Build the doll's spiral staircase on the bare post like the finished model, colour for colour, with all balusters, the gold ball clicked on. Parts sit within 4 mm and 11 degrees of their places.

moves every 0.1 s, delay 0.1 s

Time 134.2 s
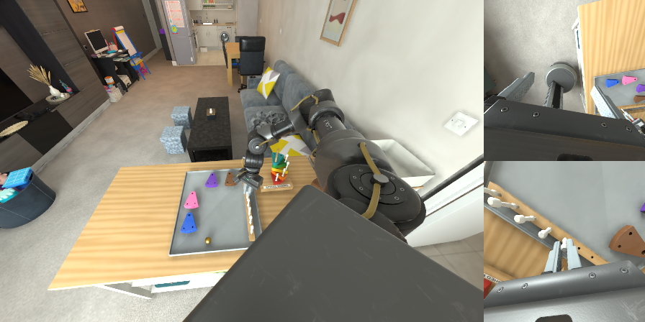C545 R506670362489598486421500561011e562563371 L376584247500600500532500595110e372500186 E455545

R508461514
R515457526e521475495 Le500499500
R520455537
R522456541
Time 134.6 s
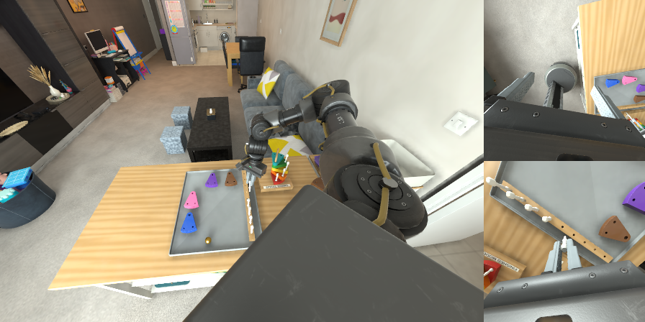C545 R510654369489598487421499561011e569556370 L376585247500600500532500595110e372500187 E455545

R524457543
R524458545
R525466549
R527477552
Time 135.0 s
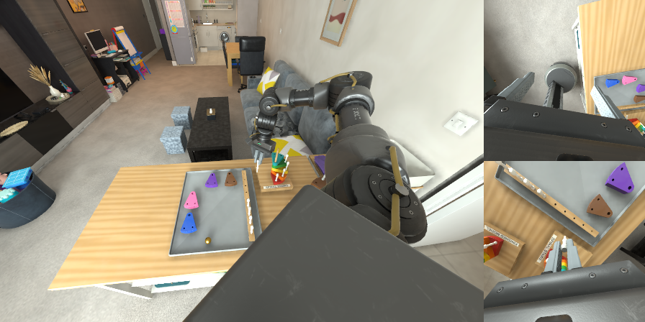C545 R520637387488598486421499561011e577548367 L376585247500600500532500595110e372500186 E455545

R530489556e484490505
R532497556
R541501547
R549503532
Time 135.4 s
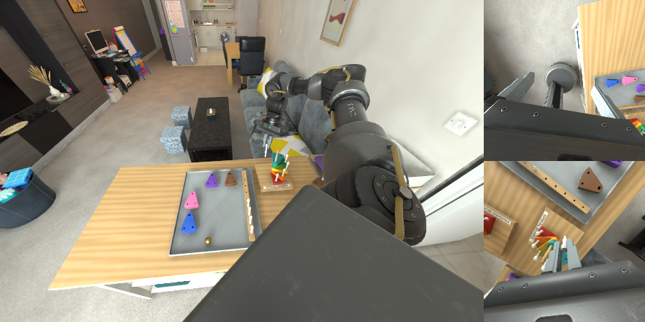C545 R532632409488598486421500561011e572545369 L376585247500600500532500595110e372500186 E455545

R552506519
R546509509
R534509505
R520506503
